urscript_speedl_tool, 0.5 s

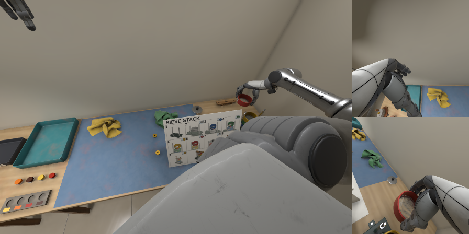R 411 550 569, -5 100 -3, -61 -1 79, 75, tips 11 3 134, 25 94 135, 6 95 135, -11 90 131. L -397 112 427, 0 100 0, 69 0 -73, 104, tips 9 10 133, 25 -112 135, 6 -113 135, -11 -113 131. Base. Head -43 52. Camera 782, 0 79 62, 100 0 0

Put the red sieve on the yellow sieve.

speedl(in_tool([-0.047, -0.138, 0.100, 0.02, -0.09, -0.32]), a=5) # right
rq_move(108) # right
set_thumb([0.002, -0.001, 0.000]) # right
set_index([0.000, 0.000, 0.000]) # right
set_middle([0.000, 0.000, 0.000]) # right
set_ring([0.000, 0.000, 0.000]) # right
speedl(in_tool([0.000, 0.000, 0.000, 0.00, 0.00, 0.00]), a=5) # left
rq_move(0) # left
set_thumb([0.000, 0.000, 0.000]) # left
set_index([0.000, 0.000, 0.000]) # left
set_middle([0.000, 0.000, 0.000]) # left
set_ring([0.000, 0.000, 0.000]) # left
set_base([0.000, 0.000, 0.000])
set_head([0.00, 0.00])
